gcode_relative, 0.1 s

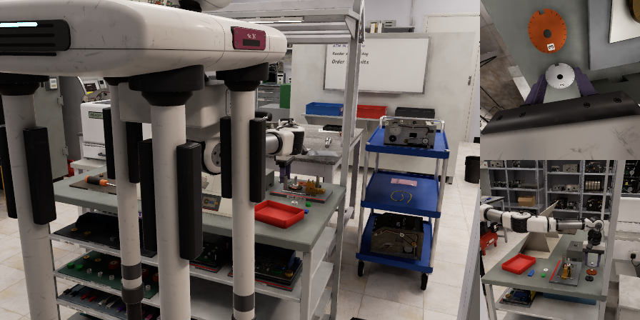R 928 8 13, 0 -1 -100, -100 2 0, 53. Base. Camera -631 -473 514, 89 39 -25, 41 -91 1

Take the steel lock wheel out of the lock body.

G91 G1 X0.2 Y0.4 Z-0.2 A0.0 B0.0 C0.0 S65.2
